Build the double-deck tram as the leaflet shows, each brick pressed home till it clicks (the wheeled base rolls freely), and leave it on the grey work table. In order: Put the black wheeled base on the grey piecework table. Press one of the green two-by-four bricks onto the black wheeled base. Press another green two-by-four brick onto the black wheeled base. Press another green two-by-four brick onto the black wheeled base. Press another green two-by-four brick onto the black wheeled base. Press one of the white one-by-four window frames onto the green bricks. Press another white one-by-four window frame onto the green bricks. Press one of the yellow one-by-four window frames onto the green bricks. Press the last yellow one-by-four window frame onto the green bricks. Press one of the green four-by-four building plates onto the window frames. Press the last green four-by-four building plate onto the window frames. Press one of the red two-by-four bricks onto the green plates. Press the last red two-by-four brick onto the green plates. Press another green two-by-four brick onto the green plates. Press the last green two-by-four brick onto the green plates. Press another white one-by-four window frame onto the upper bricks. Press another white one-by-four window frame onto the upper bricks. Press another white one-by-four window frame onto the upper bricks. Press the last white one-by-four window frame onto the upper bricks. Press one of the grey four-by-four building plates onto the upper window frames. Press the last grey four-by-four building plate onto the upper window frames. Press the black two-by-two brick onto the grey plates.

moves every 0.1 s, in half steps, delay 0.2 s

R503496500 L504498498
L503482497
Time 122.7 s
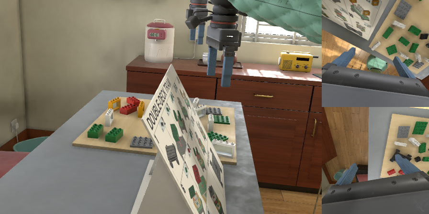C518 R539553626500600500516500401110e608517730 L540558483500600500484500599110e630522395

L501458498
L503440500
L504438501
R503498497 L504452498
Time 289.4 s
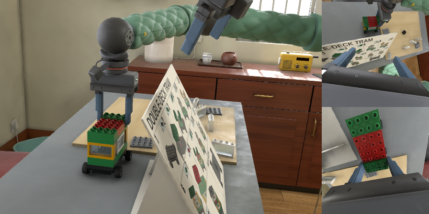C518 R475588478500600500402500519063e544526586 L522530438468587538554484583110e642528358

R502526501
R502532501
hold
R502530504
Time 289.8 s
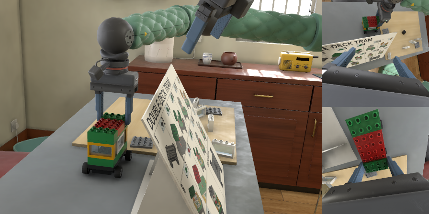C518 R475588478500600500402500519063e544526585 L522529438468587538554484583110e641528358

R502520504
R502508504
R502506504
hold
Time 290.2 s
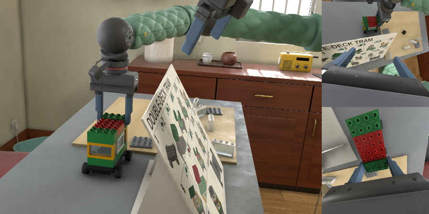C518 R475588478500600500402500519063e544527585 L522530438468587538554484583110e641528358

hold
hold
hold
hold
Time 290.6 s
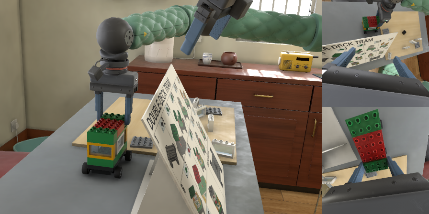C518 R475588478500600500402500519063e544526585 L522530438468587538554484583110e641528358

hold
hold
hold
hold
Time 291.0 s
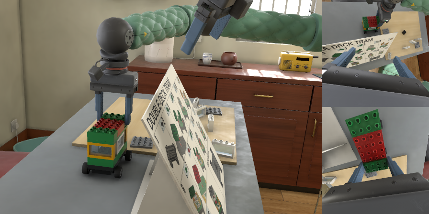C518 R475588478500600500402500519063e544526585 L522530438468587538554484583110e641528358

R502496504
R502488504
hold
hold
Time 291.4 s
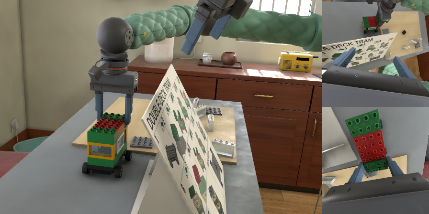C518 R475588478500600500402500519063e544526586 L522530438468587538554484583110e641528358

hold
R503494503
hold
hold
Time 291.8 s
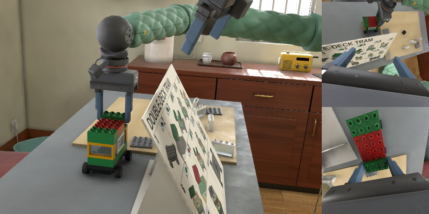C518 R475587478500600500402500519063e544525586 L522530438468587538554484583110e642528358

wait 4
R503498503
R502500501
R502504501
R502504501
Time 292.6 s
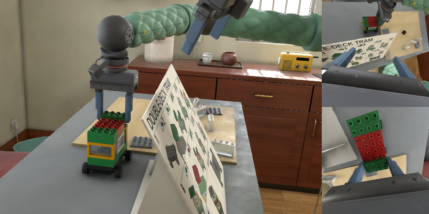C518 R475587478500600500402500519063e544525586 L522530438468587538554484583110e642528358

R503502503
R503502503
R503504503
R503512503
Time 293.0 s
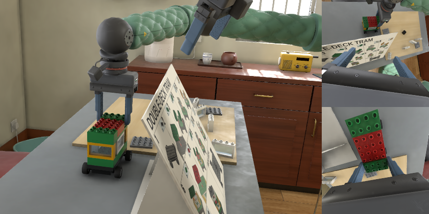C518 R475588478500600500402500519063e544526585 L522530438468587538554484583110e642528358

R503520503
R503526503
R503530503
R502532501
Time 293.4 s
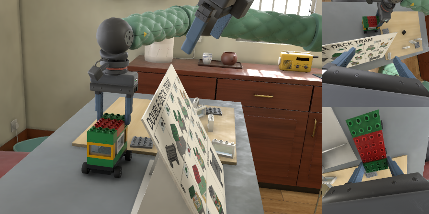C518 R475588478500600499402500519063e544527586 L522530438468587538554484583110e642528358

R502526501
R502512504
R503500505
R503498505
